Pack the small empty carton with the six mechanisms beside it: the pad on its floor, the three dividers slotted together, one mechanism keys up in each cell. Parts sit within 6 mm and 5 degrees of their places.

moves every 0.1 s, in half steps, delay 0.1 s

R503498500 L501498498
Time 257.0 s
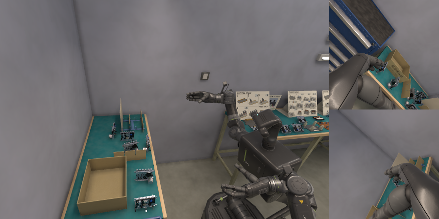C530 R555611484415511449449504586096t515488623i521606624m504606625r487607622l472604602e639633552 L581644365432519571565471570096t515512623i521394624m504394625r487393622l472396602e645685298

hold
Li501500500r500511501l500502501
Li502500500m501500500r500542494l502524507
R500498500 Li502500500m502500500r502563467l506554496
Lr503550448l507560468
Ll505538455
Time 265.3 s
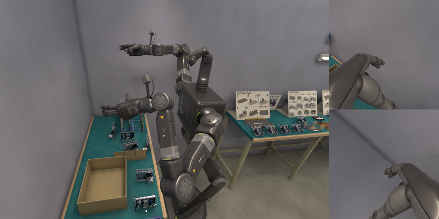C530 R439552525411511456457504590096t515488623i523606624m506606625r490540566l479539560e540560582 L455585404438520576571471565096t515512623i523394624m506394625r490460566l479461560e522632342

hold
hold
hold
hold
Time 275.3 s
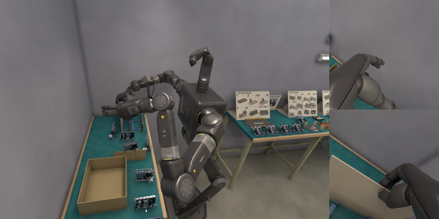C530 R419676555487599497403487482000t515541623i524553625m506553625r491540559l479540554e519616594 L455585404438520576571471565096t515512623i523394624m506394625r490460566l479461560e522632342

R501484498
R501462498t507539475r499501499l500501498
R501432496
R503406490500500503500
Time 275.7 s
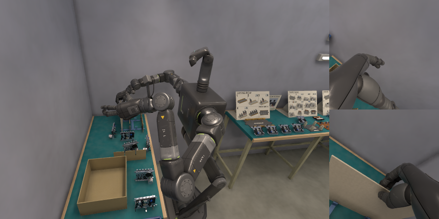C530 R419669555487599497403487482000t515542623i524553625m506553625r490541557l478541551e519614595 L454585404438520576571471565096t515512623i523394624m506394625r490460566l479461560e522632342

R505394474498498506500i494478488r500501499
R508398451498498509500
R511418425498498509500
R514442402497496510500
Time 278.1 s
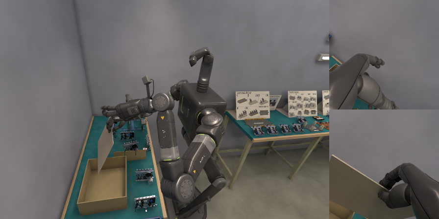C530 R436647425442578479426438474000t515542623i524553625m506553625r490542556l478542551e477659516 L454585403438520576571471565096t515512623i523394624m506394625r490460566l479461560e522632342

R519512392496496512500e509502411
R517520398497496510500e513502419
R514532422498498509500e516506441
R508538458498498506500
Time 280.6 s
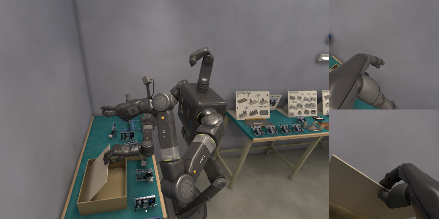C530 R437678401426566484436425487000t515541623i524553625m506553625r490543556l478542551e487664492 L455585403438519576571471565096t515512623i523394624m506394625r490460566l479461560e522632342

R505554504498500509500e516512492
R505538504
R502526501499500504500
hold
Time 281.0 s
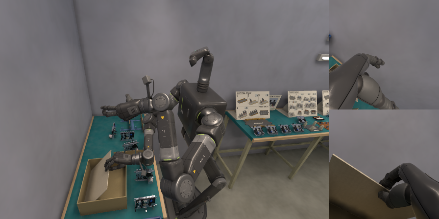C530 R437688401423562484440421488000t515541623i524553625m506553625r490543556l478542551e490666490 L455585404438520576571471565096t515512623i523394624m506394625r490460566l479461560e521632342

R500506503
hold
hold
R505506504503500490500t504521491i496488495m499489495 Lt500495501i500509501m500506500
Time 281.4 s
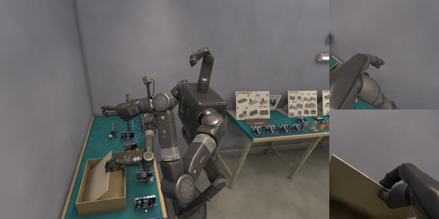C530 R438689401422561484440421488000t515541623i524553625m506553625r490543556l478542551e490666490 L455585403438520576571471565096t515512623i523394624m506394625r490460566l479461560e522632342

R512514504505500478500t499500500i500499500m500499500 Lt500489501i500514501m500511500
R513518506506500469500t500499500i500501500m500501500 Lt500489501i501514500m500512500
R512518504506500469500t500499500i501502500m500502500e490492503 Lt500487500i501511500m500512500
R512518504506500469500t500500499m500502499e483484499 Lt500488500i500512500m500512500
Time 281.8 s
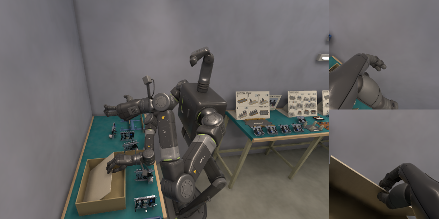C530 R441693401434574487428433486001t515538624i524554626m506555625r490543556l478542551e490667491 L455585403438520576571471565075t515499624i524411625m506407625r490460566l479461560e522632342

R512518504506500469500t500499500i500503500m500503500e484484498 Lt500488500i500513500m500512500
R512518504505500468500t500492500i501510500m500509500r500499502l500500502e486484499 Lt500488500i500512500m500512500
R510514503505500468500t500484500i500515499m500514500r500498506l500499503e481478495 L502500504t500489500i500505500m500512500
R510512503506500469500t500484500i500514500m500514500r500499505l501498506e477472494 L497514510495506503500t500491500i500504500m500505500
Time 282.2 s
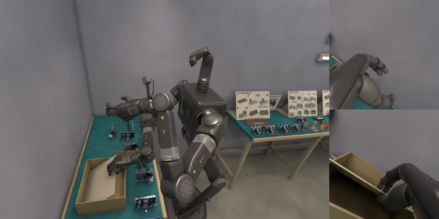C530 R443697402451587490415450483018t515531624i525564625m506564625r490542559l478541553e486663491 L454585403438520576571471564045t515484624i524426625m506423625r490460566l479461560e522632342

R509514502508500468500t500490500r500499503e476470491 L489532517489512507500t500498500m500504500
R508516503508500468500i499503500r500500502l500500503e478470493 L480550522484518510500t500497500
R506514502506500469500r500500502l500500502e481472492 L476560524480524512500t500493499i499504499m500505499r500500499l500500499
R503510502505500471500r500500502l500500502e485476493 L475566529479528514500t500499500i500501500m501501500r499500500l501500500
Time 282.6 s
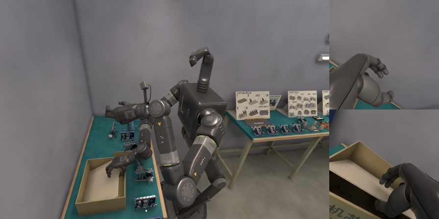C530 R445701402471595494406470481037t515521624i524572625m506572625r490541563l478540557e482657490 L451594407446524581579482558035t515478624i524428625m506428625r490460566l479461560e526639343

R502504501505500471500r500500502e483474492 L475564529478528515500t500501500i500499500r499500500
R503502502505500471500r500500502e482468491 L475562529478528515500t500502500r500500501
R505496504505500474500e479462491 L478560528478528515500i500499500
R505472504504500482500r500499501l500499501e475458496 L478558528478528515500
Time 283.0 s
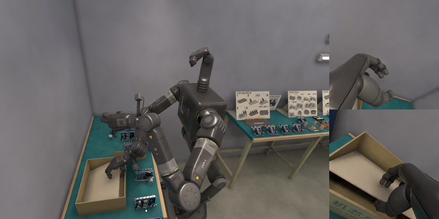C530 R446702403490599498402490481037t515520624i523572625m506572625r490541565l478540559e478651488 L446608413460532586591498542036t515478624i524428625m507428625r490460567l479461560e530647344

R502440504r500499501e474458500 L477556525476528514500
R502408507499498502500e478468508 L477554525476528514500r500500499
R501390511497496508500t500501500 L479552527478528515500
R500390528494494511500 L482554526478528515500
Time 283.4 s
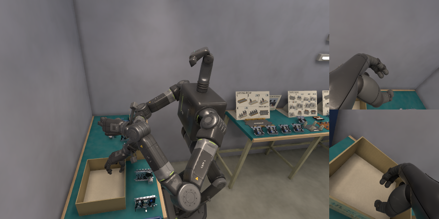C530 R447687403491600498403491479037t515521624i523572625m506572625r490540566l478539560e473644490 L442620417474543586596513523036t515478624i524428625m507428625r490460566l479461560e531649345

R498396552492494514500 L485552526476528517500
R495418580489494514500 L488552529475528516500
R493442602489492514500e475488613 L491552531475528516500
R492470616490492515500e485496628 L494550531476528514500
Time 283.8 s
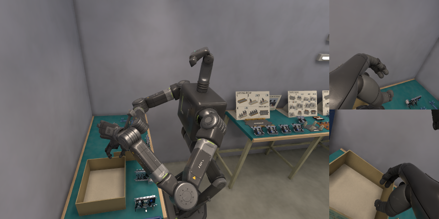C530 R445670417482598490405480476036t515521624i523572625m506572625r490540566l478539560e468641506 L439631422485555583597525501036t515478624i524428625m507428625r490460566l479461560e528650347

R490488622490492515500e499502637 L495550529478528515500
R490500622492494514500e513506638 L499550530478528515500
R491500621496494512500e523498638 L502552530475528516500
R491498621497494510500e532488637 L506550531475528516500
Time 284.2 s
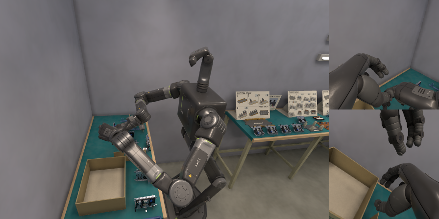C530 R442668441473595483409469473036t515521624i523572625m506572625r490540566l478539560e469641534 L439642428494566575591533477036t515478624i524428625m507428625r490460566l479461560e525652350

R491500621499494507500e541482635 L509550530478528515500
R491500621501494506500e551474629 L514550531478530515500
R491498618505494504500e559466623 L515548532476530514500
R494498617506494502500e568458615 L516548531475528516500
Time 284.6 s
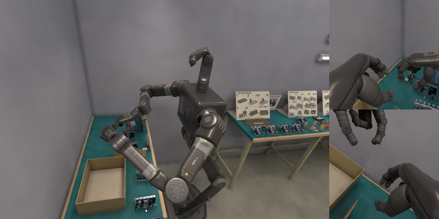C530 R440668464469593483412465469036t515521624i523572625m506572625r490540566l478539560e479636560 L441653433501577563581537454036t515478624i524428625m507428625r490460566l479461560e522653354

R497498617506494499500e575452608 L518548532478528515500
R500498617506496499500e583448601 L521550532478528515500
R501498615506496499500e589446591 L522550533476528514500
R503496612504496501500e595444580 L524552534475528516500
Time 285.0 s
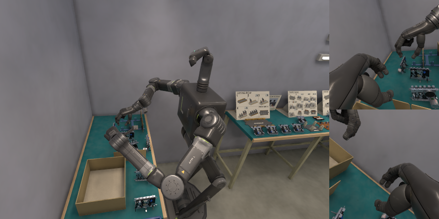C530 R439669488469594485413466464036t515521624i523572625m506572625r490540566l478539560e495626581 L444664440504587549566535433036t515478624i524428625m507428625r490460566l479461560e519654358

R505498603503496502500 L524552534478528515500
R504498582 L525556533478528515500
R504498557502498501500 L525558533476528514500
R503498528 L526560535476528514500
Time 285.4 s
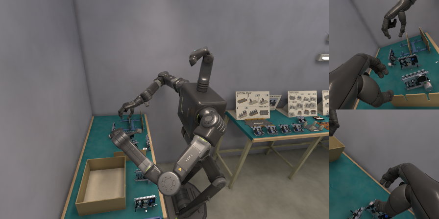C530 R440668505469594486414466462036t515521624i523572625m506572625r490540566l478539560e510617591 L449676446502594534547529417036t515478624i524428625m507428625r490460566l479461560e516656362

R503498510 L526562535478528515500
L526564535479528514500
L525564533480524512500
L519556525485518509500
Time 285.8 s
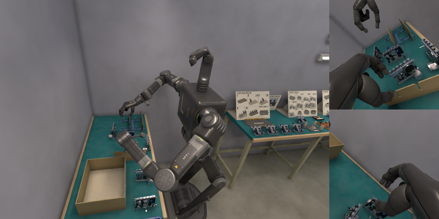C530 R440668507469594486414466462036t515521624i523572625m506572625r490540566l478539560e512616592 L453689453498598519528519406036t515478624i524428625m507428625r490460566l479461560e514658367

L512542514492510507500
L506522505
L503506500499502502500
hold
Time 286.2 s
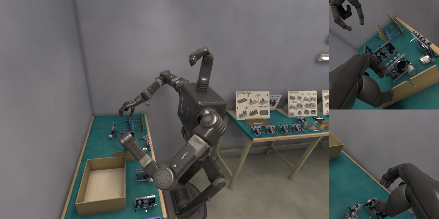C530 R440668507469594486414466462036t515521624i523572625m506572625r490540566l478539560e512616592 L455695455496599515523516404036t515478624i524428625m507428625r490460566l479461560e514660369

L501498498
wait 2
R501498498
R501498496 L502496497
hold
R501498496
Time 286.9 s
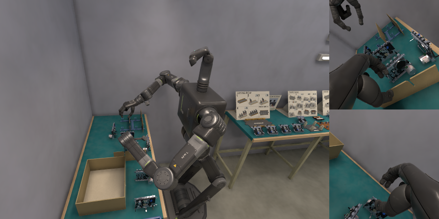C530 R440669507469594486414466462036t515521624i523572625m506572625r490540566l478539560e511617592 L455695455496599515523515404036t515478624i524428625m507428625r490460566l479461560e514660369

hold
hold
L506510499t500499500i500501500m500502500
L508522499t500496500i500504500m500505500
L510536497
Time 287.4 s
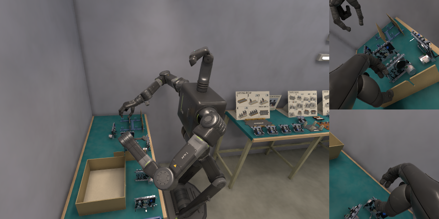C530 R440669506469594486414466462036t515521624i523572625m506572625r490540566l478539560e511617592 L455696455496599515523515404034t515478624i524428625m507429625r490460566l479461560e515661369

L508540496500498500500t500497500i500504500m500505500
L505538497t500497500i500504500m500505500
L503528500t500497500i500504500m500505500
L502514501t500497500i500504500m500505500
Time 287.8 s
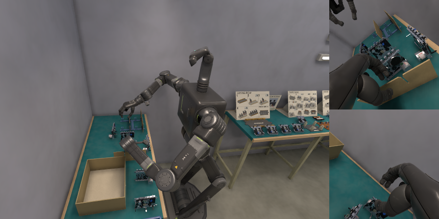C530 R440669506469594486414466462036t515521624i523572625m506572625r490540566l478539560e511617592 L457704455497599515524515404024t515474624i524434625m507435625r490460566l479461560e517663370

L501504498t500497500i500504500m500505500
Lt500497500i500504500m500505500
Lt500496500i500504500m500506500
Li500505500m500506500
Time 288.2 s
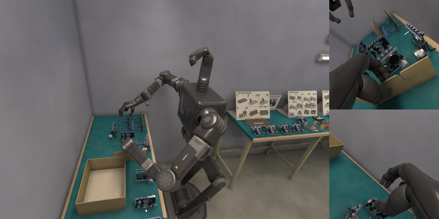C530 R440669506469594486414466462036t515521624i523572625m506572625r490540566l478539560e511617592 L456705455496599515524515404015t515470624i524439625m507442625r490460566l479461560e517664370

Lt499496500i500505500m500506500
Lt499496500i500505500m500505500
Lt500496500i500505500
Lt500496500i500505500
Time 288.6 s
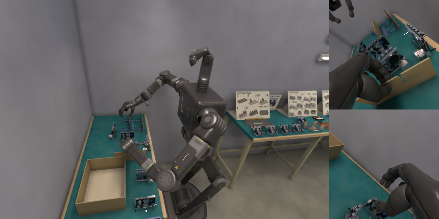C530 R440669506469594486414466462036t515521624i523572625m506572625r490540566l478539560e511617592 L456705455496599515524515404004t515466624i524444625m507449626r490460566l479461560e517664370

Lt501493498i499503499m499505498
Lt503477491i497510495m498513493r500499498l500500498
Lt505464480i496516491m497520487r500500497l500500497
Lt506461476i496519489m497521485r500500497
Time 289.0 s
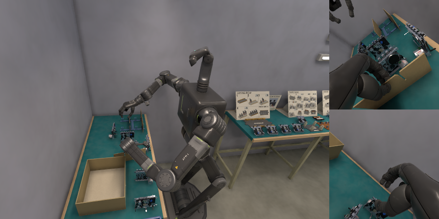C530 R440669506469594486414466462036t515521624i523572625m506572625r490540566l478539560e511617592 L456705455496599515524515404000t515462624i523448624m506450625r490460565l479461559e517664370

Lt505461477i496520490m497522486r500500497l501500497
Lr500500497
Lr500500497l501499498
Li495520489m497522485r500500497l500500498
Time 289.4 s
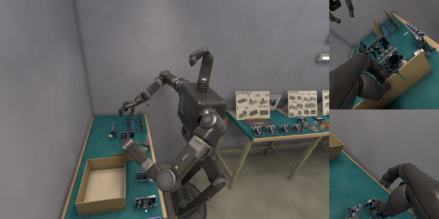C530 R440669506469594486414466462036t515521624i523572625m506572625r490540566l478539560e511617592 L456705455496599515524515404000t516461623i523449625m506451626r490460561l479461555e517664370

R498504509 L501486498
R492514527503504500500 L501466498r500499497l500500498
R486528553508508499500 L501436498
R485540574513512500500 L501410498500498500500
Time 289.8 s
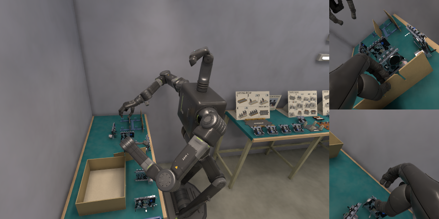C530 R438672512469594489413467463036t515521624i523572625m506572625r490540566l478539560e513616593 L457699455496599515524515404000t516461623i523449625m506451626r490459557l479460553e516662369

R493546589516514500500 L500394497500494500500t504462477r499499499l500499499
R511548596517518501500 L497388490500490500500
R534546596514518498500 L490402471500488500500
R554540593508516493500 L474430439500488500500i495519490r500499499l500499499e496460463
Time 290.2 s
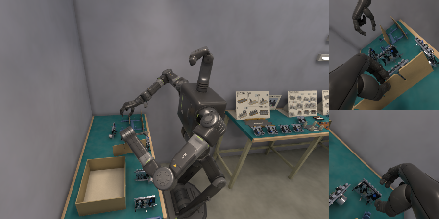C530 R438680529468595501410470469036t515521624i523572625m506572625r490540566l478539560e521612595 L456681454495599515529515405000t516461623i523449625m506451626r490459557l478459552e512654365

R567534586499514489500 L461462413500486500500e509468456
R576530581491512483500 L454484397501486498500
R577532576486510482500e573452507 L451496395501486498500
R576534575488508483500e569460503 L449500394500486500500
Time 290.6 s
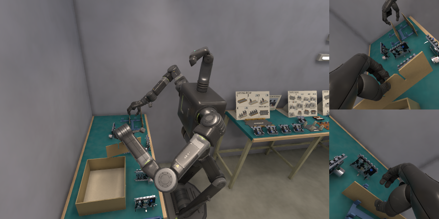C530 R452688546477597502405478478036t515521624i523572625m506572625r490540566l478539560e535602598 L448674437494599515538516409000t516461623i523449625m506451626r490458556l478459551e515649357

R561534558491506488500e550478501 L451500398500486500500
R542534541496504492500e527492501 L451500395500486500500
R522526520e507500501 L451500398500488500500
R509512505500500497500e500502500 L453500402499488502500
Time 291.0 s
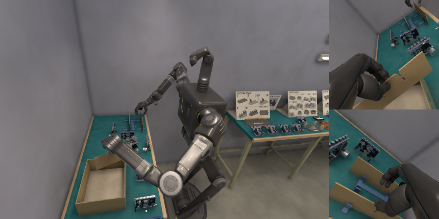C530 R463695557484599497403484482036t515521624i523572625m506572625r490540566l478539560e541599598 L438674416493599514546516413000t516461623i523449625m506451626r490458556l478459551e517646353

L459500417499490502500
L471504436t503462478r500499500
L484506462500498500500
R500498500
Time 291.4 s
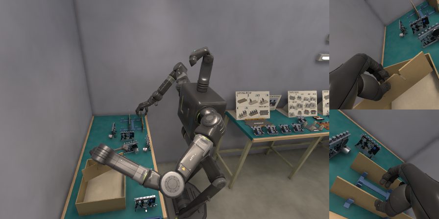C530 R464696557485599497403485482036t515521624i523572625m506572625r490540566l478539560e541599598 L431674401492599514551516415000t516461623i523449625m506451626r490457556l478459551e517644352

L498500496
hold
hold
hold
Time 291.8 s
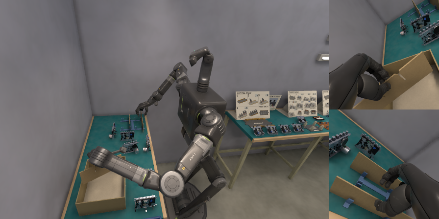C530 R463696558485599497403485482036t515521624i523572625m506572625r490540566l478539560e541599598 L430675400492599514551516415000t515461623i523449625m506451626r490457556l478459551e517644352

hold
R504510498t500504500i500496500m500496500 L501500498500504500500
R508522499502500501500 L502500497502510501500
R507534501t500504500i500496500m500496500 L501502498500514503500
R506538499t500503500i500496500m500496500 L501502498500518503500
